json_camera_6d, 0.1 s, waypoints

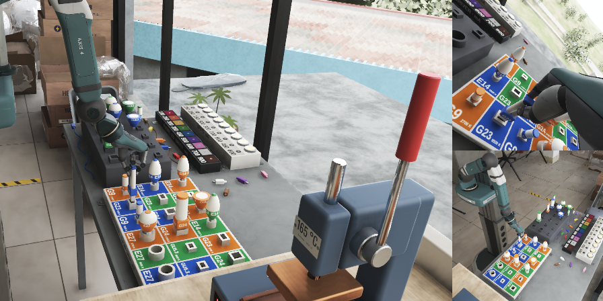R -269 63 1315, -10 90 42, 91 -9 40, 0, tips 15 38 124, 16 55 125, 6 45 63. Base. Camera 787, 10 -90 -42
{"arm": {"position": [-0.269, 0.063, 1.315], "rotation": [-0.397, -0.424, 0.814, 0.913, -0.088, 0.399], "gripper": 0.000, "thumb": [0.015, 0.038, 0.124], "index": [0.016, 0.055, 0.125], "middle": [0.006, 0.045, 0.063]}, "base": [0.000, 0.000, 0.000]}

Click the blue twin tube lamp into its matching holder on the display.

{"arm": {"position": [-0.269, 0.065, 1.315], "rotation": [-0.397, -0.424, 0.814, 0.913, -0.088, 0.399], "gripper": 0.000, "thumb": [0.017, 0.053, 0.118], "index": [0.019, 0.041, 0.119], "middle": [0.006, 0.045, 0.063]}, "base": [0.001, 0.000, 0.000]}
